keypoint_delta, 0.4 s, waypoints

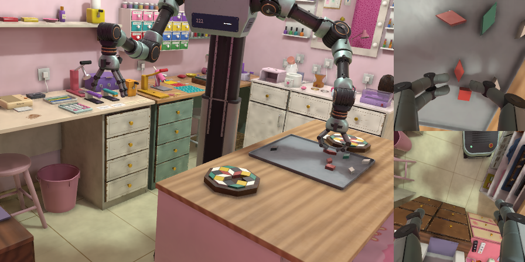R -331 387 1523, 0 100 0, 93 0 -37, 126, tips 0 -75 146, 12 74 147, -12 74 147. L 624 566 1501, 0 100 0, 86 0 -50, 31, tips 0 24 130, 12 -23 131, -12 -23 131. Base. Camera 629, 3 33 94, 100 -8 0

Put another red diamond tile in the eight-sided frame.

R499500500499501499499501499t500500500i500500500m500500500 L500547502504501497496501502t500501500i500500500m500500500 B500500500
